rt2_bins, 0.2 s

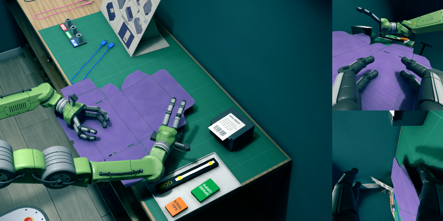R 764 -147 888, 78 62 -4, -3 -3 -100, 126, tips 18 -74 147, 18 74 147, -18 77 146, -18 -74 147. L 513 -3 830, 49 -85 -19, -86 -51 7, 60, tips 18 38 147, 18 -38 147, -18 -30 145, -18 38 147. Base. Camera 205 -1008 2033, 35 58 -73, 86 -51 0

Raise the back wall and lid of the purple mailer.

0 128 128 128 128 128 128 0 128 128 128 128 128 128 128 127 128 128 128 128 128 128 128 128 128 128 134 128 128 128 128 128 128 128 125 128 128 128 128 128 128 128
